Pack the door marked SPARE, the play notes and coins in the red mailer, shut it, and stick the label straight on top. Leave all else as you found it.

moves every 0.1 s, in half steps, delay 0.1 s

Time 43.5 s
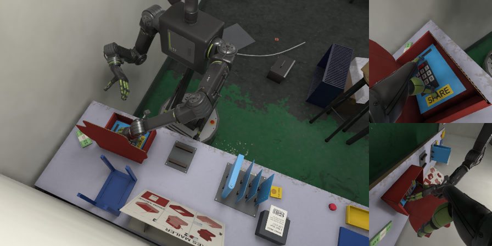C562 R416765432459547422589500454096t515488623i521606624m504606625r487607622l472604602e433796522 L440805385518598493590481462096t515479624i527357597m504347602r482355598l461377585e520720387

L502502502
hold
hold
L502498500
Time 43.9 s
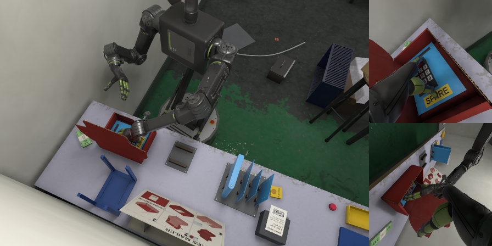C562 R416765432459547422589500454096t515488623i521606624m504606625r487607622l472604602e433796522 L440808385517598493590481462096t515479624i527357597m504347602r482355598l461377585e520722387

hold
L502500502
L502504502
hold
L502500500
hold
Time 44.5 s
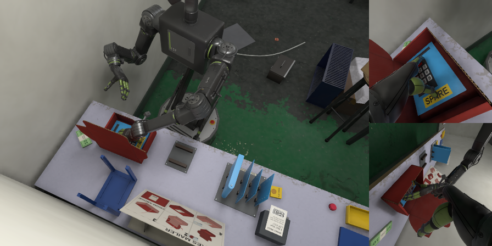C562 R416765432459547422589500454096t515488623i521606624m504606625r487607622l472604602e433796522 L440808385517598493590481462096t515479624i527357597m504347602r482355598l461377585e520722388

Lm500499500
Lm500500501
Lm500500501
Lm500500499
L504500500m500496494
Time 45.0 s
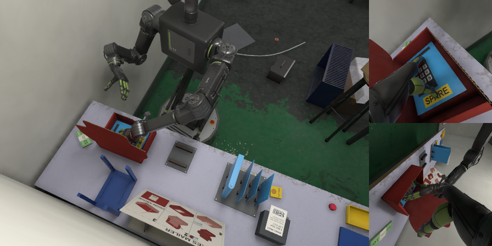C562 R416765432459547422589500454096t515488623i521606624m504606625r487607622l472604602e433796522 L440809385517598493590481462096t515479624i527357597m504346602r482355598l461377585e520723388

hold
hold
Lm500495494
Lm500496495
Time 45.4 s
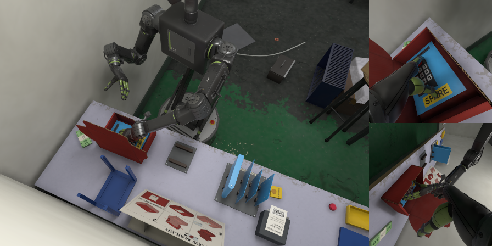C562 R416765432459547422589500454096t515488623i521606624m504606625r487607622l472604602e433796522 L440809385517598493590481462096t515479624i527357597m504345600r482355598l461377585e520723387

Lm500500499
L502500500m500504505
L502502500m500504505
hold
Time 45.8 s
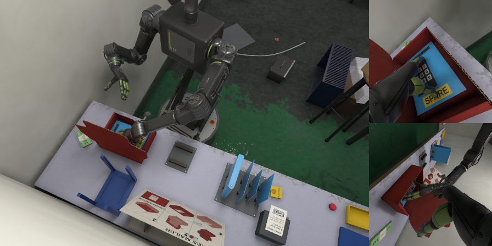C562 R416765432459547422589500454096t515488623i521606624m504606625r487607622l472604602e433796522 L440809385517598493590481462096t515479624i527357597m504344598r482355598l461377585e520723388

L504502500m500503503
Lm500504504
Lm500505505
Lm500505506
L506502501m500505506
L508502499
L512502497
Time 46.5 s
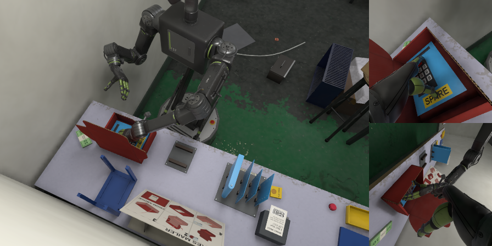C562 R416765432459547422589500454096t515488623i521606624m504606625r487607622l472604602e433796522 L440809385517598493590482462096t515480624i527357597m504347602r482355598l461377585e520723387

L516504496
L516504496
L514502495
L512502497
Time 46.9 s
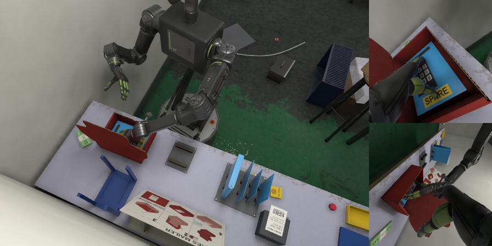C562 R416765432459547422589500454096t515488623i521606624m504606625r487607622l472604602e433796522 L442809384516598493591482462096t515480624i527357597m504347602r482355598l461377585e521723387

hold
L506502499
L506500499
L506492499
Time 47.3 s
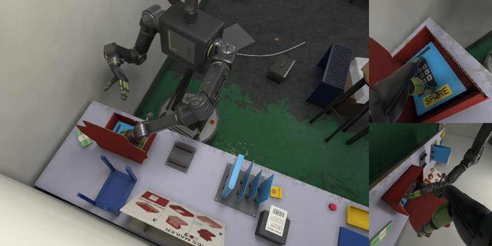C562 R416765432459547422589500454096t515488623i521606624m504606625r487607622l472604602e433796522 L443809384517598493590482461096t515480624i527357597m504347602r482355598l461377585e522722386

L506482501
L504466502m500498497
L500450504m500495494
L497448508502500504500m500496496
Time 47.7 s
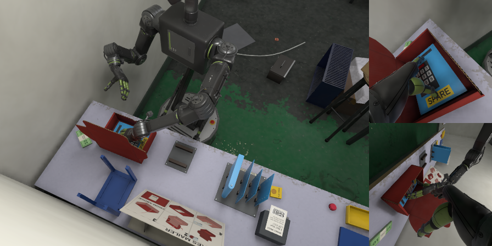C562 R416765432459547422589500454096t515488623i521606624m504606625r487607622l472604602e433796522 L443804384517598493590481462096t515479624i527357597m504348604r482355598l461377585e523720386

L499470508m500499500
hold
Lm500501501
L502498500m500499499
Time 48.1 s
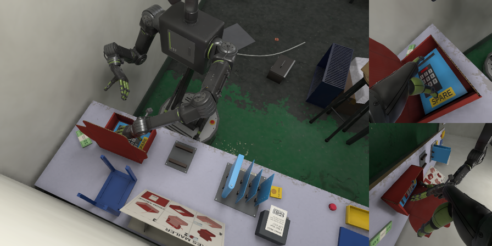C562 R416765432459547422589500454096t515488623i521606624m504606625r487607622l472604602e433796522 L443799385515599493591483462096t515479624i527357597m504346602r482355598l461377585e525716386

L499482508502500504500m500500499
L495460516503498508500m500501500
L506446517505496513500
L527440517505496514500
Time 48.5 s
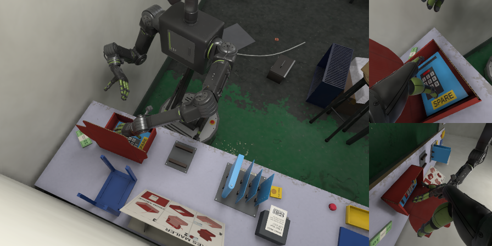C562 R416765432459547422589500454096t515488623i521606624m504606625r487607622l472604602e433796522 L442794387511599495592488462096t515479624i527357597m504347602r482355598l461377585e526714385

L558446507504492516500
L589454498506488519500
L605458494506486519500
L609460494506486519500
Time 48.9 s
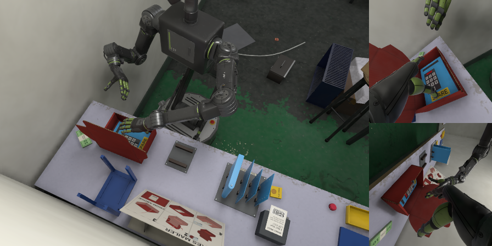C562 R416765432459547422589500454096t515488623i521606624m504606625r487607622l472604602e433796522 L456783388498600499595501469096t515479624i527357597m504347602r482355598l461377585e545706382

L605460496504486518500
L605460496504486516500
L603460498506488517500
L597464497506488517500
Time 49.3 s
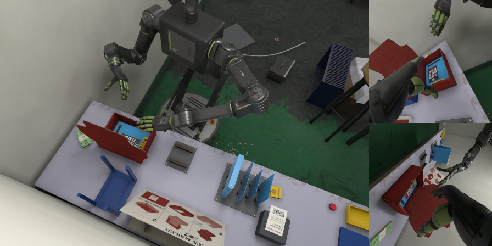C562 R416765432459547422589500454096t515488623i521606624m504606625r487607622l472604602e433796522 L478774386484599502596516479096t515479624i527357597m504347602r482355598l461377585e576705385

L579470497505490513500
L558478497503494508500
L530488499502496504500
L510496501
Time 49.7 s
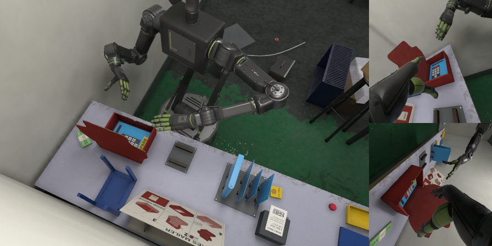C562 R417765432459547422589500454096t515488623i521606624m504606625r487607622l472604602e433796522 L493768386474596503595527487096t515479624i527357597m504347602r482355598l461377585e599713395

hold
hold
hold
hold
hold
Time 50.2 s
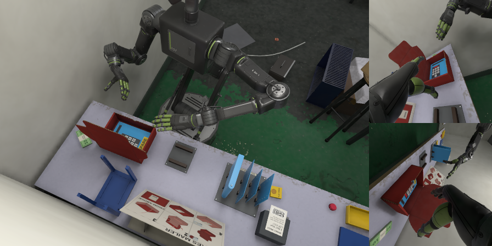C562 R416765432459547422589500454096t515488623i521606624m504606625r487607622l472604602e433796522 L493768386474597504596526487096t515479624i527357597m504347602r482355598l461377585e601713396

hold
L498498502
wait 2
L480506504498502496500
L455514506497506492500
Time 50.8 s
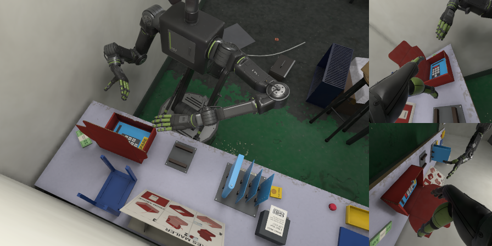C562 R416765432459547422589500454096t515488623i521606624m504606625r487607622l472604602e433796522 L493768385474597504596526487096t515479624i527357597m504347602r482355598l461377585e600713395

L431524506497510488500
L413530506497512486500
L405532507496512484500
L405534509494512483500
